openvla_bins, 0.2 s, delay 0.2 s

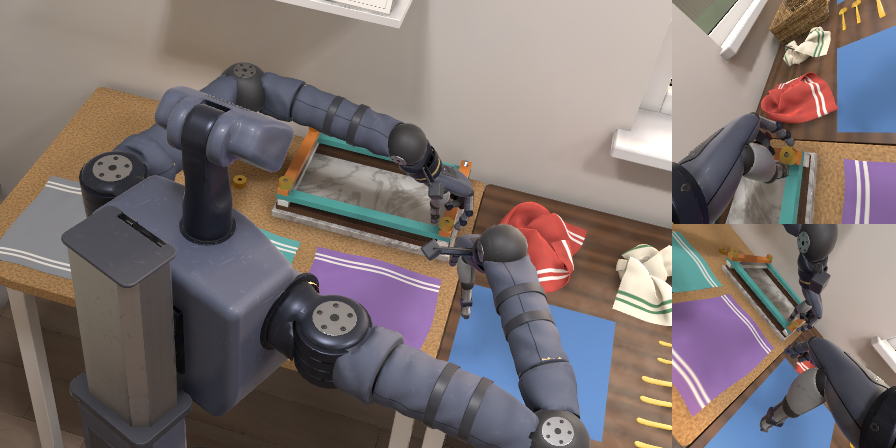R 212 104 1679, -8 72 69, -4 -69 72, 96, tips 15 -12 123, 21 106 124, 4 106 125, -13 107 122, -28 104 102. L 211 -6 1886, -8 72 69, -94 17 -28, 10, tips 1 -30 125, 28 -65 126, 7 -44 71, -10 -41 64, -21 -41 57. Base. Camera 2144, 8 -72 -69

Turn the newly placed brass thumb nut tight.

128 128 128 128 128 128 255 128 128 128 128 128 128 128 128 128 128 128 128 128 128 128 128 128 128 128 128 128 11 129 118 126 129 137 126 128 128 128 128 128 128 128 128 128 128 128 128
